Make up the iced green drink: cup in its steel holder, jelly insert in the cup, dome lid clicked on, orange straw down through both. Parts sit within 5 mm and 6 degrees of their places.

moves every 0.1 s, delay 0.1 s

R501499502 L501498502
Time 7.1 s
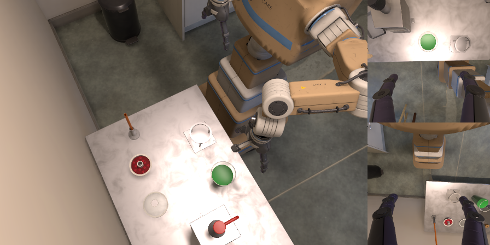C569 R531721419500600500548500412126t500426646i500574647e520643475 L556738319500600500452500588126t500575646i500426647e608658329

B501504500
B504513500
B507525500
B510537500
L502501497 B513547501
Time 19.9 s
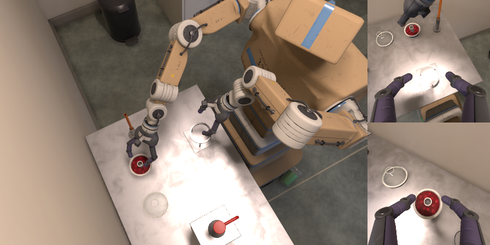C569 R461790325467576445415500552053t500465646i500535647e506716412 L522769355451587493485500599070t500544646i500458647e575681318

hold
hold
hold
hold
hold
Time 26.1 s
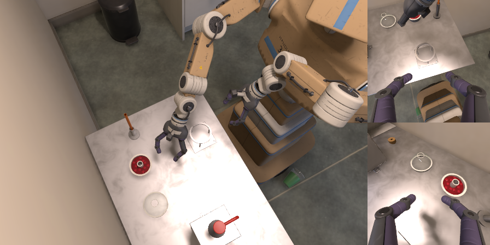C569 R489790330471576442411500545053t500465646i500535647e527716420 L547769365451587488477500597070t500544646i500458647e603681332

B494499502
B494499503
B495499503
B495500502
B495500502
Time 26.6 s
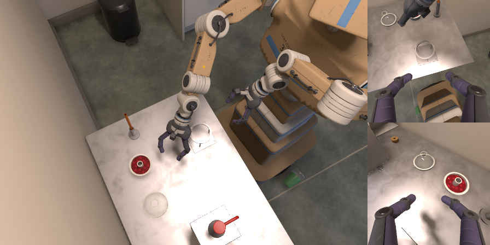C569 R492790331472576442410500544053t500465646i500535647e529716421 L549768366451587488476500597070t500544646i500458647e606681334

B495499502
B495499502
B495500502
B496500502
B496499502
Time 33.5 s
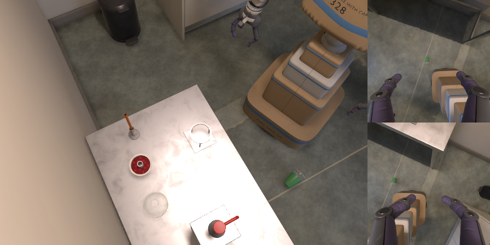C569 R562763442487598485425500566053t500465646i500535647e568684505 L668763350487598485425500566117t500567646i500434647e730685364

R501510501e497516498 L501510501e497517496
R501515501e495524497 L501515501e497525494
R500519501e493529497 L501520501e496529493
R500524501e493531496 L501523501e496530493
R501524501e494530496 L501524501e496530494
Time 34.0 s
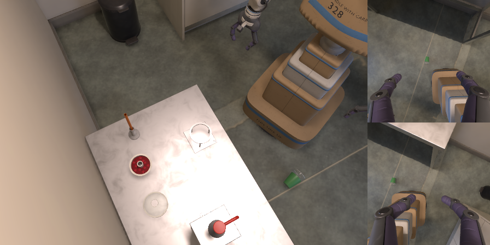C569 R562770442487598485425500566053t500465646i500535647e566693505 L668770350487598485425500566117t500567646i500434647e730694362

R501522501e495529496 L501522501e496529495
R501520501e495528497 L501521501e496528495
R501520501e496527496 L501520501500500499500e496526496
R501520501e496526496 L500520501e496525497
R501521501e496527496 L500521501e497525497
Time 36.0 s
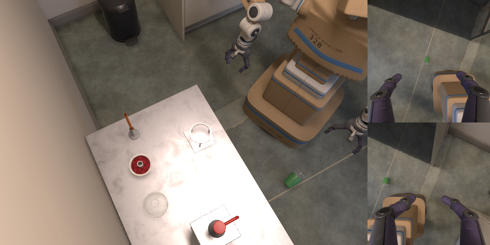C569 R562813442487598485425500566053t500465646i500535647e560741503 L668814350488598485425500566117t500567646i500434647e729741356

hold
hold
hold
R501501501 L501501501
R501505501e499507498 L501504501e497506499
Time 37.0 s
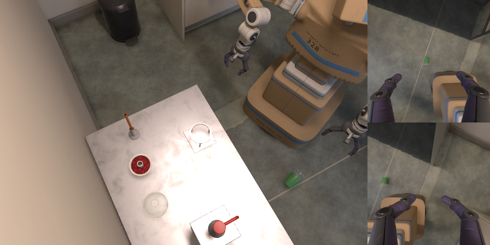C569 R562822442487598485425500566053t500465646i500535647e559748503 L668822350487598485425500566117t500567646i500434647e729748355

R500521501e497521497 L501521501500500500500e497521496
R501518501e497520497 L501518501e497520497
R501517501e497520496 L501517501e497520497
R501517500e498519496 L500517501e497519497
R501518501e497520496 L500519501e497520497
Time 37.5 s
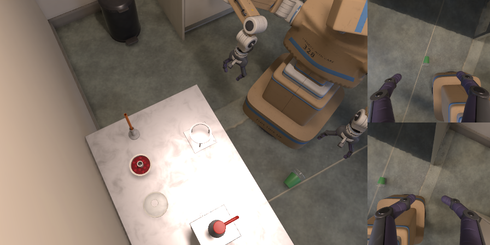C569 R562833442487598485425500566053t500465646i500535647e557759502 L668833350487598485425500566117t500567646i500434647e729759353

R501519501e497520497 L501519501e497520497
R500518501e497519497 L500517501e497519497
R500517501501500499500e497519496 L500516501e497519497
R501517501e497520496 L501517500e497520497
R501518500500500500500e497520497 L501518500e497520497
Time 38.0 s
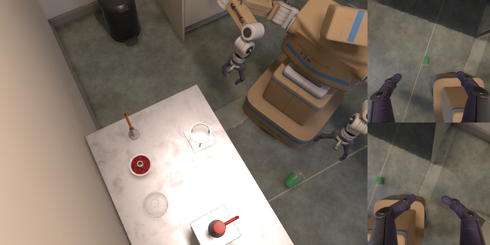C569 R562844442488598486425500566053t500465646i500535647e555769502 L668844350487598485425500566117t500567646i500434647e728769351

R501519500e497521497 L501519501e497521496
R500518501e497521497 L501519501e497521496
R501519501e496521497 L501520501e497521496
R501518501e497520497 L500518501e497520497
R501518500e497521497 L500518501e497521496
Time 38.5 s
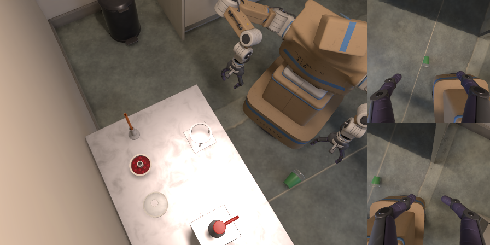C569 R562855442488598486425500566053t500465646i500535647e553780501 L668855350487598485425500566117t500567646i500434647e728780350

R500518501e497521497 L501518501e497521496
R500517501e497520498 L501517501e498520497
R501512501e498518499 L501512501e498517498
R501507501499500501500e499512499 L501506501e498512499
R501501501
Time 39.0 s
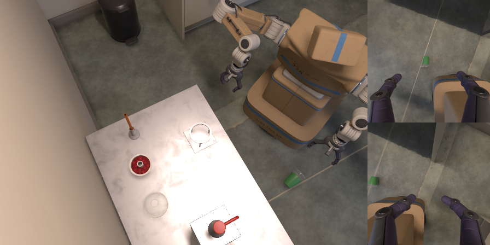C569 R562863442488598485425500566053t500465646i500535647e552790501 L668864350487598486425500566117t500567646i500434647e728790348

hold
L500500500500500500500
hold
hold
R500499500 L502511502e498503499
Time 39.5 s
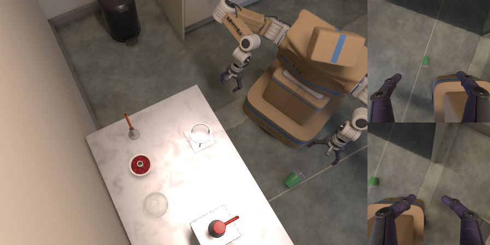C569 R562863442487598485425500566053t500465646i500535647e552791501 L668863350487598485425500566117t500567646i500434647e728791348

L502524503e498504498
L503536504e495507496
L504545505e492514492
L505549505
L505550505
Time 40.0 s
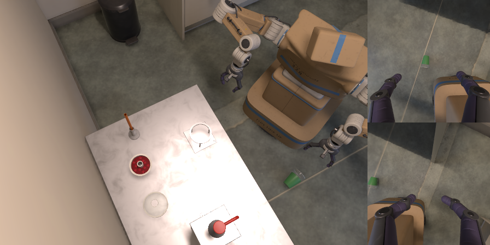C569 R562863442487598485425500566053t500465646i500535647e552791501 L669881351488598485425500566117t500567646i500434647e726794346

L505551506
L504550506
L504551505499500501500
L505550505
L505551505
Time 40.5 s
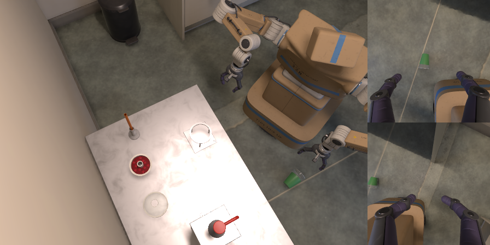C569 R562863442487598485425500566053t500465646i500535647e552791501 L671909354488598485424500565117t500567646i500434647e720811340

L504551505
L504550505
L505551505
L505549504e504542504
L504546504
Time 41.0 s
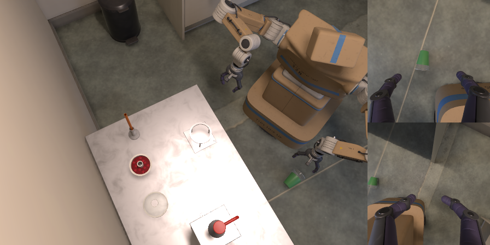C569 R562863442487598485425500566053t500465646i500535647e552791501 L674937356488598485424501565117t500567646i500434647e716833339

L503537503
L502525502
L502512502
L501502501
L500499500
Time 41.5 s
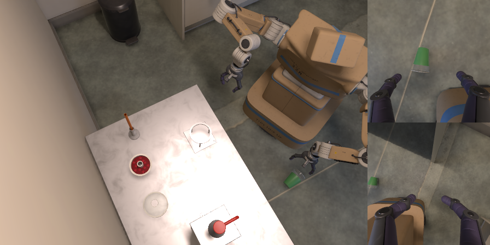C569 R562863442487598485425500566053t500465646i500535647e552791501 L675952358487598485424500566117t500567646i500434647e717846341

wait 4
L500499499
hold
hold
hold
L504508500498502502500e510510503
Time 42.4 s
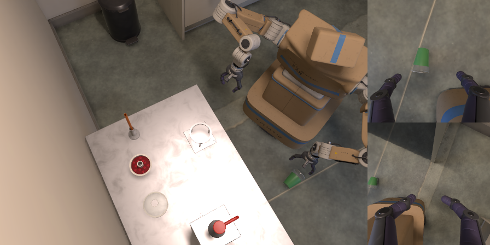C569 R562863442487598485425500566053t500465646i500535647e552791501 L675952357487598485424500566117t500567646i500434647e717846341

L509519500495504505500e522520506
L516529499493506507500e529525509
L520537498491507509500e529526512
L522539497490507510500e523528515
L523537496490507511500e515529516
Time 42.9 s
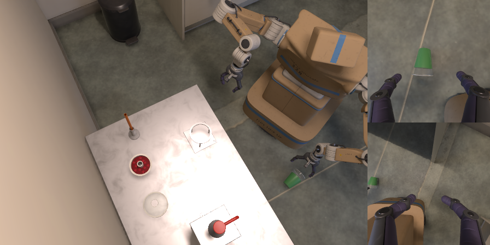C569 R562863442487598485425500566053t500465646i500535647e552791501 L680964357478595478430500571117t500567646i500434647e727856345

L518528497492506509500e508525515
L512519498494505507500
L506509500
L502503500499501502500
L500499500
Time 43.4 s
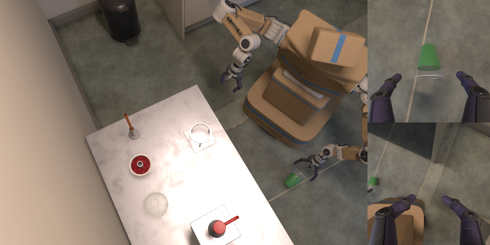C569 R562863442487598485425500566053t500465646i500535647e552791501 L687978355464588470436501577117t500567646i500434647e731867351

hold
L500500500
L499509500
L497520499
L497525498
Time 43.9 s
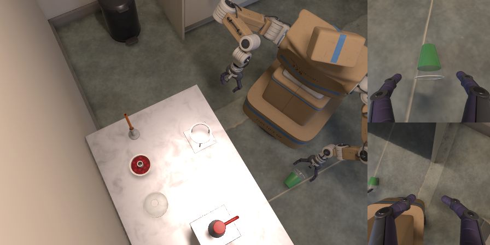C569 R562863442487598485425500566053t500465646i500535647e552791501 L687980355463588469437500577117t500567646i500434647e731868352

L497525498
L497521498
L497517498
L497514498
L498512498
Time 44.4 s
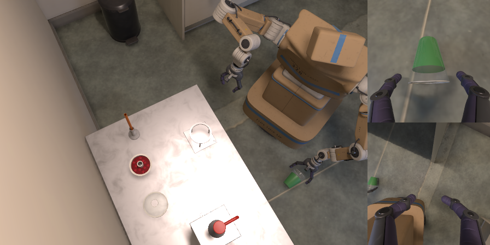C569 R562863442487598485425500566053t500465646i500535647e552791501 L685993353463588470437500577117t500567646i500434647e725877359

L499507499
hold
hold
hold
Lt500488500i500512500
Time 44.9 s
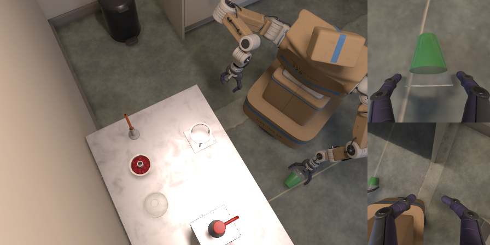C569 R562863442487598485425500566053t500465646i500535647e552791501 L685996353463588469437500577117t500567646i500434647e724880362

hold
Lt500490500i500511500
Lt500495500i500511500
Lt500496500i500512500
Lt500495500i500510500
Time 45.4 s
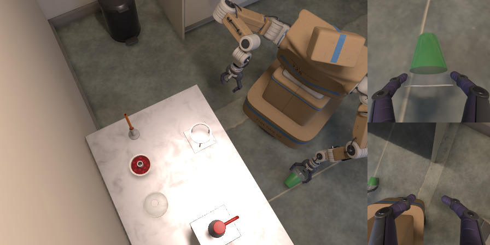C569 R562863442487598485425500566053t500465646i500535647e552791501 L685996353463588469437500577087t500553646i500450647e724880362

Lt500493500i500500499
Lt500503500i500502500
Lt500500501i500509500
Lt500499500i500512500
Lt500494500i500512500
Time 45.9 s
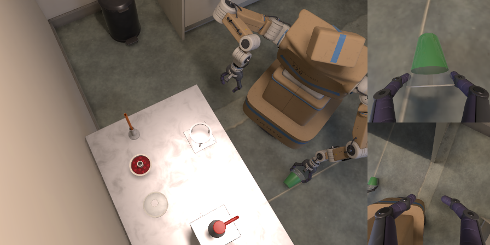C569 R562863442487598485425500566053t500465646i500535647e552791501 L685996353463588469436500577082t500553647i500455647e724880362

Lt500492500
hold
hold
L496491497t500494500i500511499
L491484493
L488480490499501501500
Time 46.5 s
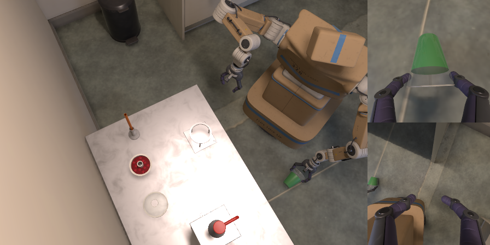C569 R562864442487598485425500566053t500465646i500535647e552791501 L684995352463588469436500577080t500552646i500455647e724879361

L488480489
L486481488
L484484487
L483486487
L482489487
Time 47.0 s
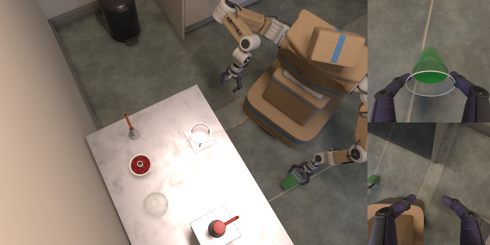C569 R562863442487598485425500566053t500465646i500535647e552791501 L677986346462587469437500578080t500552646i500456647e723872355

L481491485
L481494484499500501500
L481497485
L482500486
L484502487
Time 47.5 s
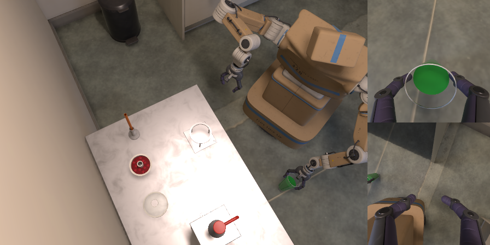C569 R562863442487598485425500566053t500465646i500535647e552791501 L667983338462587468437500578077t500551646i500457646e718870353

L488503491
L494502495
hold
hold
hold
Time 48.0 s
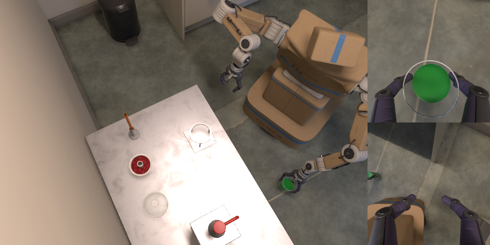C569 R562864442487598485425500566053t500465646i500535647e552791501 L662984334462587468437500578075t500550646i500458646e713872355

Lt500498500i500503500
Lt500499500i500500501
Lt500502500i500498500
Lt500505500i500496500
Lt500511500i500486500
Lt500514500i500483500
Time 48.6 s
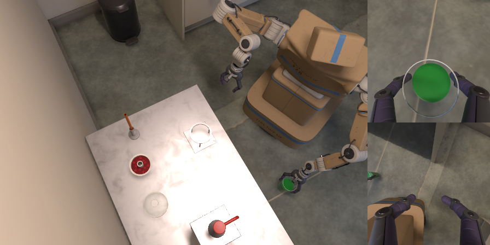C569 R562864442487598485425500566053t500465646i500535647e552791501 L662984334462587468437500578082t500554646i500455647e713872355

Lt500509500i500487500
Lt500501500
Lt500497500i500499500
hold
Lt500498500
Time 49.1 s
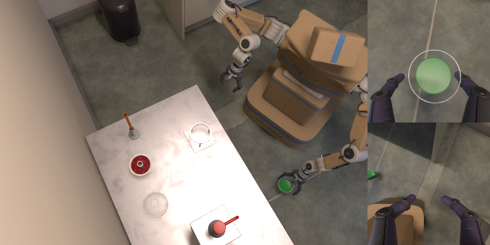C569 R562863442487598485425500566053t500465646i500535647e552791501 L662984334462587468437500578105t500561646i500440647e713872355

hold
L500498501
L498497502
L497496503
L497496503
L497496503
L497496503
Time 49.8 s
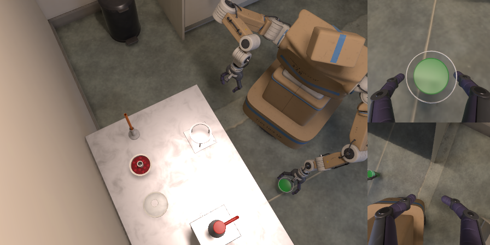C569 R562863442487598485425500566053t500465646i500535647e552791501 L661984335462587468437500578104t500561646i500440647e713871355

L497496503
hold
hold
hold
Lt500489500i500511500
hold
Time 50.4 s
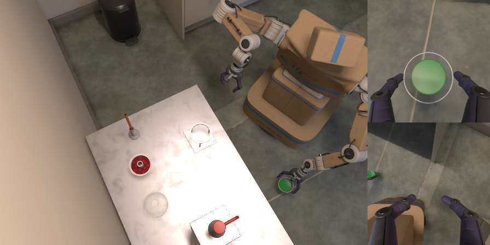C569 R562863442487598485425500566053t500465646i500535647e552791501 L660983336462587468437501578103t500561646i500441647e713871354

Lt500491500i500511500
Lt500495500i500509500
Lt500496500i500499500
Lt500504500i500505500
Lt500499501i500512500
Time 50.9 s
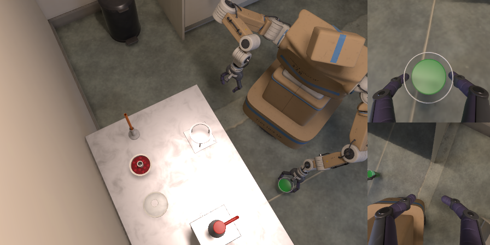C569 R562863442487598485425500566053t500465646i500535647e552791501 L660983336462587468437500578084t500550646i500450647e713871354

Lt500495501i500519499
Lt500492500i500516499
Lt500487499i500519498
Lt500487499
Li500519498
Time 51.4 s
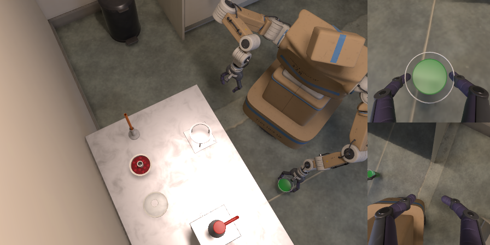C569 R562864442487598485425500566053t500465646i500535647e552791501 L660983336462587468437501578080t500551646i500454647e713871354

Li500520498
L500492500
L500482500
L500471501
L498463504
